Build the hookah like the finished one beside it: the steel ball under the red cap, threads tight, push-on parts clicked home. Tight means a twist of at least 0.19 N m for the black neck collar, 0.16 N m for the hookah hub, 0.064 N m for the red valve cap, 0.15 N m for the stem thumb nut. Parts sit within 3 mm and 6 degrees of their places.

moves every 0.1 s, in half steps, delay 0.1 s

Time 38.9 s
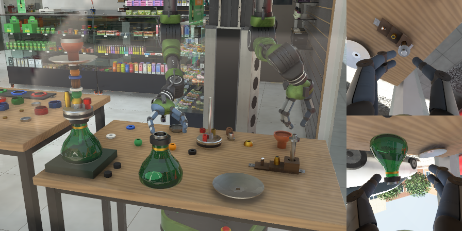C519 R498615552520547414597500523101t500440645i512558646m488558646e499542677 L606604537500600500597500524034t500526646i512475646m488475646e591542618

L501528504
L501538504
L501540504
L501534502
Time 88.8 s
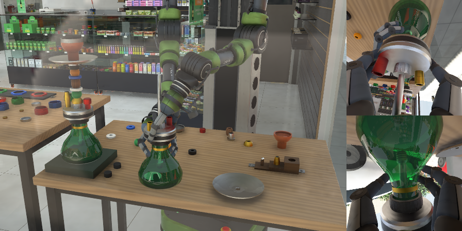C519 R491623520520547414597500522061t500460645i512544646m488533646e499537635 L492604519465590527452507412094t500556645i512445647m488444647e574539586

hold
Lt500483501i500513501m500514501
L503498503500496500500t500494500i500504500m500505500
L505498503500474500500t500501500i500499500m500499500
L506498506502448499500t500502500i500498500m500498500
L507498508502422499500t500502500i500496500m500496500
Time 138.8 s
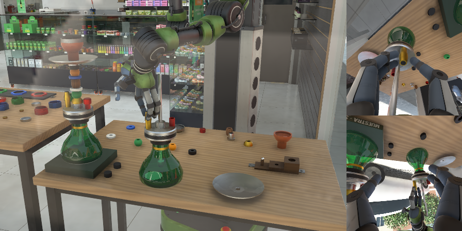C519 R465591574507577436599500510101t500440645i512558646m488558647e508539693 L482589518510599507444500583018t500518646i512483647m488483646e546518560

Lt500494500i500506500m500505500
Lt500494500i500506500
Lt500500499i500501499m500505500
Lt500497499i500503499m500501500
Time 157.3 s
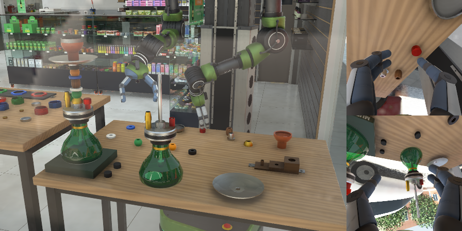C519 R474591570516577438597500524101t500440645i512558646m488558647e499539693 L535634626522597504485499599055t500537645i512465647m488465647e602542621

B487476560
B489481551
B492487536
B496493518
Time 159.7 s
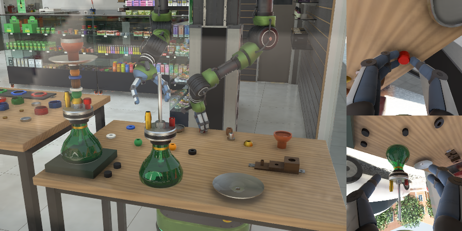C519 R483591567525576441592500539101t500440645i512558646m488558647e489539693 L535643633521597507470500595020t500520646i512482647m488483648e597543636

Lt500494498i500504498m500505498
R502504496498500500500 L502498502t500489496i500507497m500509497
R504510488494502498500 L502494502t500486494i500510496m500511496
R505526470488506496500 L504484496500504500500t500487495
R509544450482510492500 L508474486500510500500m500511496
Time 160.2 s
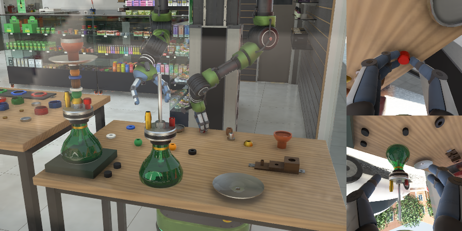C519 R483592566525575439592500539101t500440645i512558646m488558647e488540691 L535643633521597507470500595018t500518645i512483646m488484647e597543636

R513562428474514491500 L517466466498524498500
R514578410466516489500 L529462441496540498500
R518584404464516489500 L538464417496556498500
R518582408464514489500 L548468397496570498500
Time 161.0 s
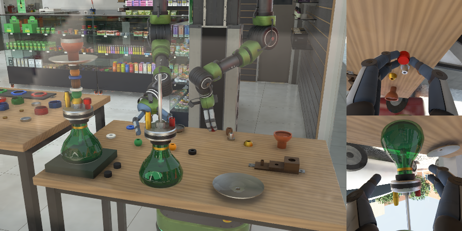C519 R487613539521549415597500524101t500440645i512558646m488558647e488543665 L546633606520597489531505595018t500518645i512483646m488484647e597543637

L551480377494588500500
L544478379494586500500
L524470385496584498500
L498460392496582498500
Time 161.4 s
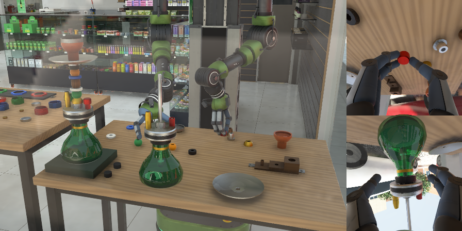C519 R487614538521546414597500523101t500440645i512558646m488558647e488543663 L554630585509597478573508568018t500518645i512483646m488484647e596543638

L468448399498578496500
L442438407498576496500
L424432412500572494500
L416430416500570494500
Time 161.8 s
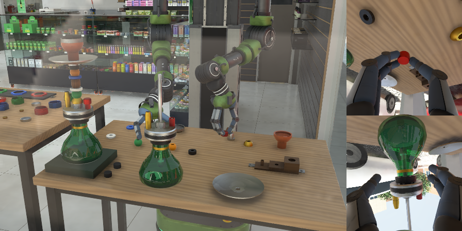C519 R487614538521547414597500523101t500440645i512558646m488558647e488543663 L547620566499597476597507524018t500518645i512483646m488484647e591543633

L412430416500568494500
L412430418498568496500
L410428418498568496500
L412430420498566496500
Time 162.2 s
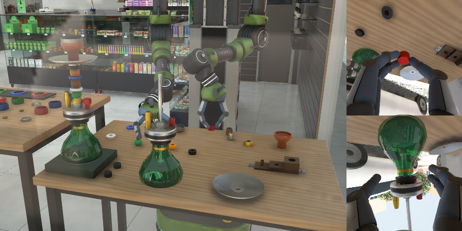C519 R487614538521547414597500523101t500440645i512558646m488558647e488543663 L533609553493597478599504489018t500518645i512483646m488484647e582542624

L410430420498566496500
L412430420498566498500
L412430418498566498500
L412430418498564498500
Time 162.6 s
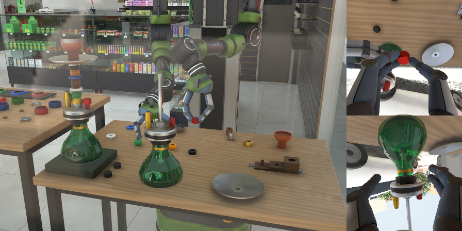C519 R487614538521547414597500523101t500440645i512558646m488558647e488543663 L516596537486597482585502448018t500518645i512483646m488484647e572538616

L416434422498562498500
L423440430498556498500
L439450443498546498500
L457464461498532500500
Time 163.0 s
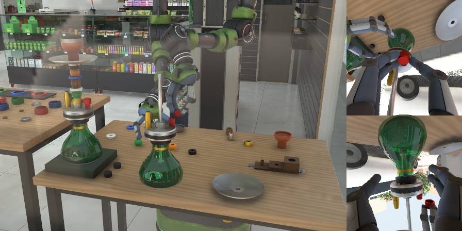C519 R487614538521547414597500523101t500440645i512558646m488558647e488543664 L502586525483598486563500422018t500518645i512483646m488484647e563533606

L476478478498520500500
L488488490
L496494496
L498496498500502502500
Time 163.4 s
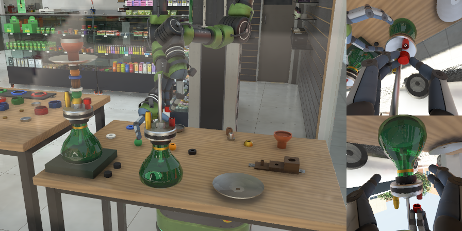C519 R487614538521547414597500523101t500440645i512558646m488558647e488543664 L499583522482598487556500417018t500518645i512483646m488484647e561532604

hold
hold
hold
Lt500489496i500511496m500512495
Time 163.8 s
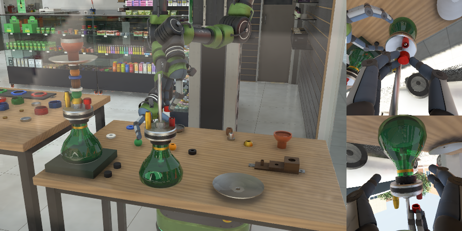C519 R487614538521546414597500523101t500440645i512558646m488558647e488543664 L498583522481597488555500417018t500518645i512483646m488484647e561532604

hold
hold
hold
L502496502
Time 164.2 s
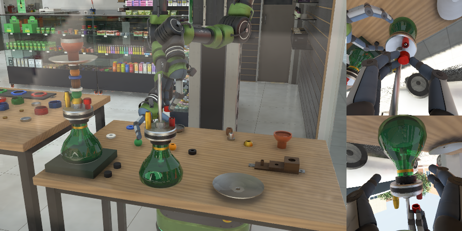C519 R487614538521546414597500523101t500440645i512558646m488558647e488543664 L498583522481597488555500417017t500518645i512483646m488484647e561532604

hold
hold
hold
L502498502
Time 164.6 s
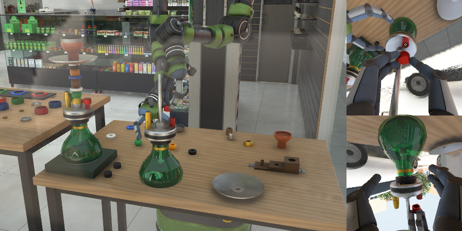C519 R487614538521546414597500523101t500440645i512558646m488558647e488543664 L498583522481597488555500417017t500518645i512483646m488484647e561532604

hold
hold
hold
hold
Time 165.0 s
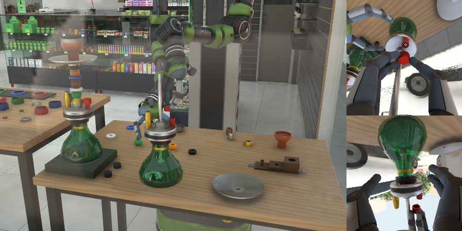C519 R487614538521546414597500523101t500440645i512558646m488558647e488543664 L498583522481597488555500417017t500518645i512483646m488485647e561532604

R504504492 L508502504
R508512478 L514510508502500498500
R513524454 L518520510
R517534436 L520528510504500498500
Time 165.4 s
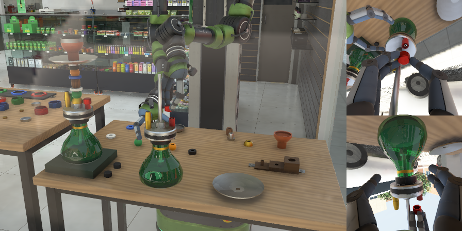C519 R488616535521546414597500523101t500440645i512558646m488558647e488542659 L500584522482598488555500417017t500518645i512483646m488485646e562532604

R519538430 L516530508502500500500
R517534436 L510528504
R513522456 L504520502
R507512474 L502512502
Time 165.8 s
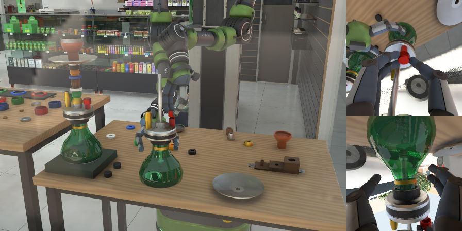C519 R491622524521546414597500523101t500440645i512558646m488558647e490539640 L502589523482598489555501417017t500518645i512483646m488485646e563533605

hold
hold
hold
R502498500
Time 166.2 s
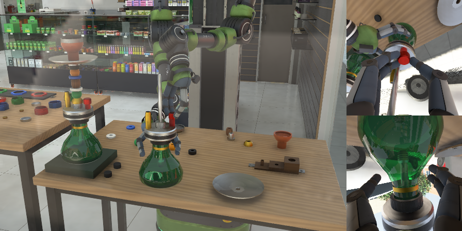C519 R491623522521546414597500523101t500440645i512558646m488558647e491538637 L502590523482598489555501417017t500519645i512483646m488485646e564533605

hold
hold
hold
hold
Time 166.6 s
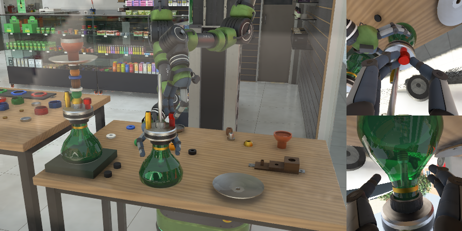C519 R491623522521547414597500523101t500440645i512558646m488558647e491538637 L502590523482598489555501417017t500519645i512483646m488485646e563533605

R500498502t500507501i500494501m500495500 L500500502500524500500
L502500500500552500500
Ri500494500 L502500500500578500500
Rt500505500i500495500m500495500 L504500498500590500500
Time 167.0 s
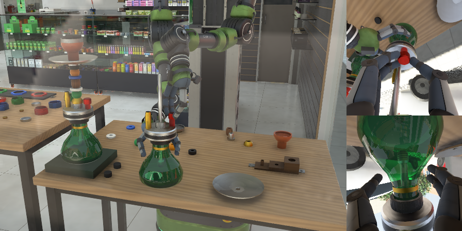C519 R491623522521547414597500523091t500446646i512554647m488555647e491538637 L502590523480598493540502408017t500519645i512483646m488485646e566534606

Rt500504500i500496500m500495500 L502498498500598500500
Rt500504500i500495500m500495500 L504498498500600500500
Rt500504500i500495500m500495500 L502498498498594500500
Rt500504500i500495500m500495500 L502498496498582502500i500509497m500510497
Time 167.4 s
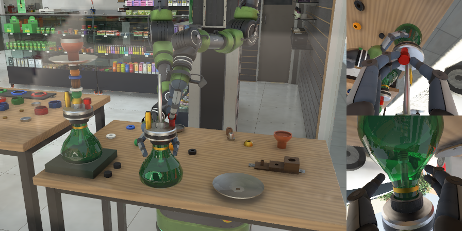C519 R491623522521547414597500523082t500450646i512549647m488550647e491538637 L501590523480598506485503401017t500519645i512484646m488485646e570535605

Rt500504500i500501500m500495500 L502498498498554502500
Rt500504500i500501500m500495500
Rt500504500m500495500 L502498500500510500500
Rt500505500m500495500
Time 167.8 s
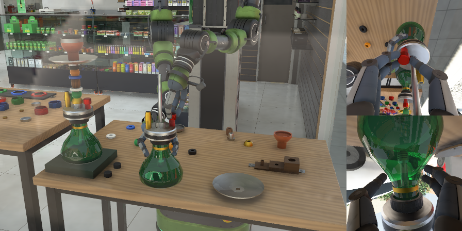C519 R491623522521546414597500523074t500455646i512549647m488543647e491538637 L501590523482598511456501410017t500519645i512483646m488485646e570534603

Rt500505500m500495500
Rt500505500m500495500
Rt500505500m500495500
Rt500500499m500495500 Lt500491497i500508497m500508497
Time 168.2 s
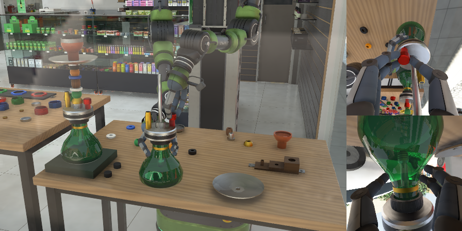C519 R491623522521546414597500523067t500460646i512549647m488539647e491538637 L501590523482598511455502411017t500519645i512483646m488485646e570534603

Rt500499500m500495500 Lt500497499i500503499m500503499
Rt500509499i500493500m500494499 L504498500500496500500t500501500i500499500m500499500
Rt500522496i500484500m500486498 L504498502498474500500t500502500i500498500m500498500
Rt500533491i500475498m500478495 L504500502498446498500t500503500i500497500m500497500
Rt500533489i500474497m500475494 L502502504498418498500t500503500i500497500m500498500
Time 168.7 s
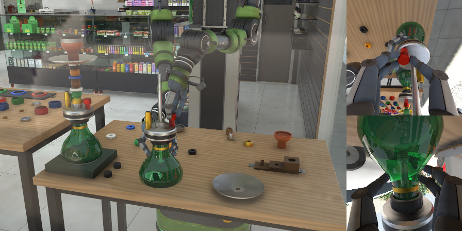C519 R491623522521546414597500523062t500462645i512546647m488536647e491538637 L502591523481598508467502406023t500521645i512481646m488481647e570535604

Rt500534489i500473496m500473493 L502502506498398498500
Ri500473496 L500502506496388498500t500499500m500499500
L500502504496384498500t500499500i500498500m500497500
Rm500473493 L498500502496384498500t500500501
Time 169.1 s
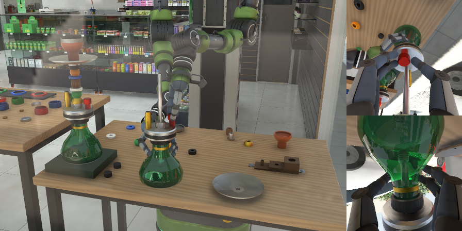C519 R491623522521546414597499524061t500463645i512546647m488536646e490538637 L502591523481598496528501404026t500522645i512479646m488480647e566534606

L498500502498384498500
L498498502498392498500t500502500i500499500
L500496502498404498500t500501500
L502496502498434498500
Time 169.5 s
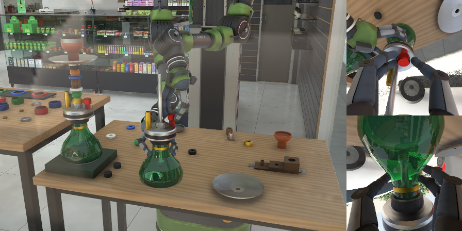C519 R491623522521546414597499524061t500463645i512546647m488536646e490538637 L502592523488598484580500440029t500524645i512477646m488478647e557529601

hold
hold
hold
hold
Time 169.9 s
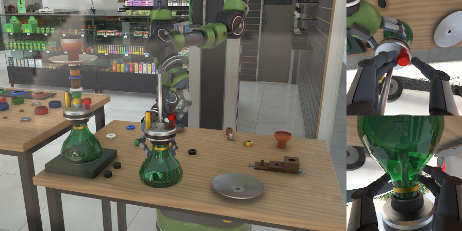C519 R491623522521546414597499524061t500463645i512546647m488536646e490538637 L502592523492598483588499452029t500524645i512477647m488478647e555527600

Lt500497500i500503500m500504500
Lt500495500i500505500m500506500
L502498502500502500500t500495500
L502498502500508500500t500495500i500505500m500506500
L502498500500530500500t500498500i500505500m500501499
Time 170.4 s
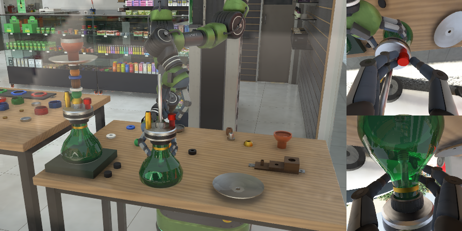C519 R491623522521546414597499524061t500463645i512546647m488536646e490538637 L502592523492598483587499452021t500520646i512481647m488481647e555527600

L502500500500556500500t500496498i500503499m500505498
L504500500500582500500t500491496i500506497m500508497
L504500500500600500500t500489496i500508497m500509497
L504498500500610500500i500508497
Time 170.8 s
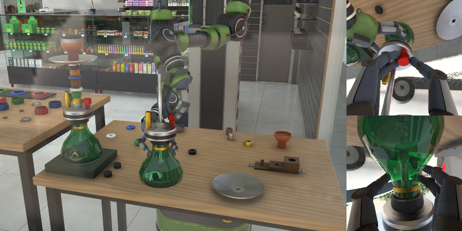C519 R491623522521546414597499524061t500463645i512546647m488536646e490538637 L501592523486598487566499425018t500518645i512482646m488483647e561532604

L504498500500614500500t500488496i500509497m500509497
L502498500500616502500
L502498498500616502500
L502498498498608502500
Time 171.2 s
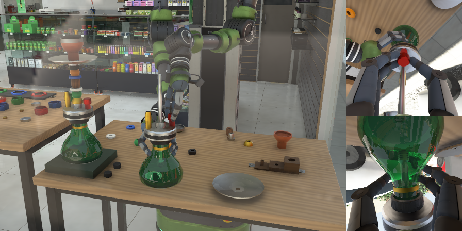C519 R491623522521546414597499524061t500463645i512546647m488536646e490538637 L501592523482598501497501400018t500518645i512483646m488484646e568535606

L502498498498592502500
L502498500498562502500
hold
hold
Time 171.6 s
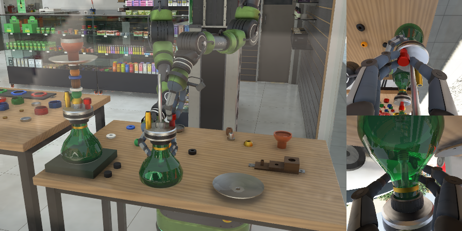C519 R491623522521546414597499524061t500463645i512546647m488536646e490538637 L501592523483598507458500409017t500518645i512483646m488484646e570535604

hold
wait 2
Lt500494498i500504499m500505499
L504498502500494500500t500501500i500501500m500501500
L504498502500472500500t500502500i500499500m500499500
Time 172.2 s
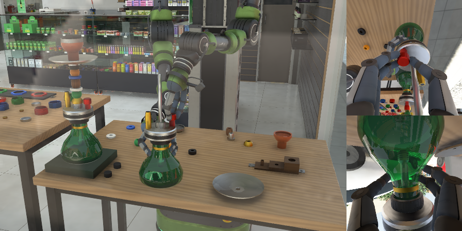C519 R491623522521546414597499524061t500463645i512546647m488536646e490538637 L501592523483598508456499410019t500519645i512482647m488483647e570535604

L504498504502444500500t500503500i500497500m500497500
L504498504502414500500t500503500i500496500m500496500
L502498506500396500500
L500498506498388500500t500502500
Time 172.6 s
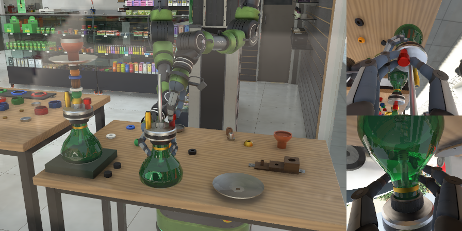C519 R491623522521546414597499524061t500463645i512546647m488536646e490538637 L502592523481598501496501400026t500522645i512479647m488479647e569535606

L498498504498386500500m500498500
L500498502498384500500
L500496502498384500500t500501500i500499500
L500496502498392498500
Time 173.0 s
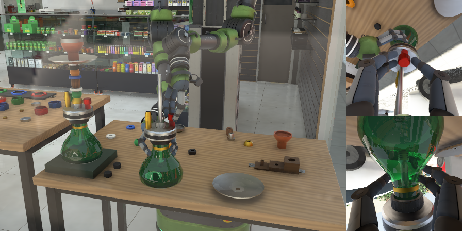C519 R491623522521546414597499524061t500463645i512546647m488536646e490538637 L502592523484598490552500415028t500523645i512478647m488478647e562532604

L500496504498406498500
L500496502498438498500
L500498502500468500500
L502498502
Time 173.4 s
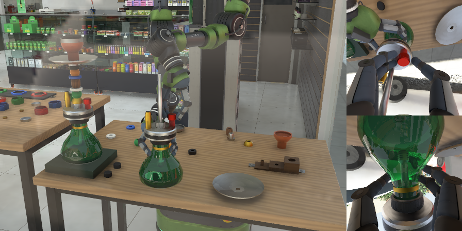C519 R491623522521546414597499524060t500463645i512546647m488536646e491538637 L502592523491598483587499451029t500524645i512477647m488477647e555527600

hold
hold
hold
L500498502500502500500t500496500i500505500m500506499
hold
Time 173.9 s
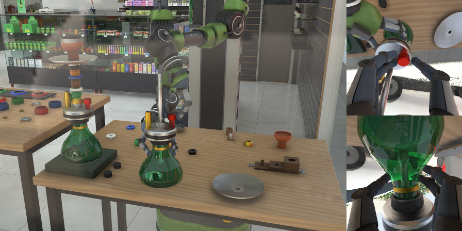C519 R491623522521546414597499524060t500463645i512546647m488536646e490538637 L502592523491598483588500452028t500523645i512478647m488478647e554527600

Lt500496501i500505500m500506500
L502498500500508500500t500496500i500506500m500505500
L502500500500530500500t500501500i500505500m500499500
L504500500500556500500t500498499i500501499m500502499
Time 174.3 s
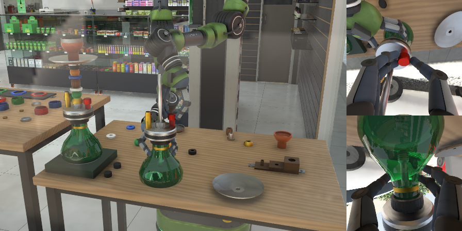C519 R491623522521546414597499524060t500463645i512546647m488536646e490538637 L501592523491598483586500450020t500520646i512482647m488483647e555528600

L504500500500582500500t500493498i500504498m500505498
L504500500500600500500t500488496i500507497m500508497
L504498498500610500500t500486495i500511496m500511497
L504498498498614500500m500510497
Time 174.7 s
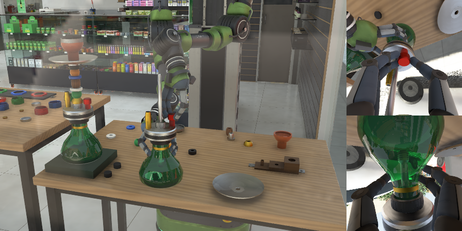C519 R491623522521546414597499524061t500463645i512546647m488536646e490538637 L501592523484598492546500411018t500519645i512483646m488484646e563533605

L502498500498616502500
L502498500498614502500
L502498498498606502500
L502498498498592502500
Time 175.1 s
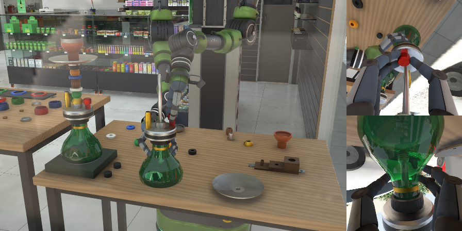C519 R491623522521546414597499524061t500463645i512546647m488536646e490538637 L501592523482598504482500402018t500519645i512483646m488484646e569535606

L502498498498562502500
L502498500500534502500
hold
hold
